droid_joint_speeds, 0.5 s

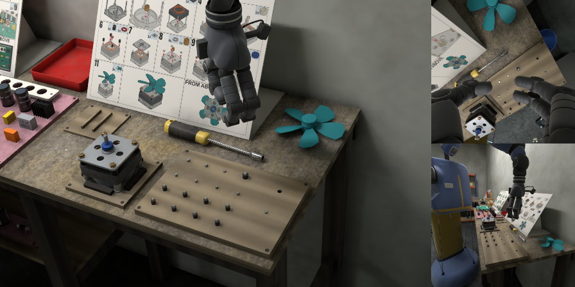R joints 118 12 -122 86 -67 30 -125, 842 -3 125, -2 0 -100, 29 -96 0, 38, tips 0 -31 158, 15 30 160, -15 29 160. Torso joints 575. Camera 787 -917 766, 2 79 -62, 99 -9 -7

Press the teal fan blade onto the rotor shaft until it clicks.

[-0.18, -0.45, -0.18, -0.92, -0.08, 0.31, -0.25, 0.75, 0.000, 0.000, 0.000, 0.000, 0.000, 0.000, 0.000, 0.000, 0.000, 0.000]
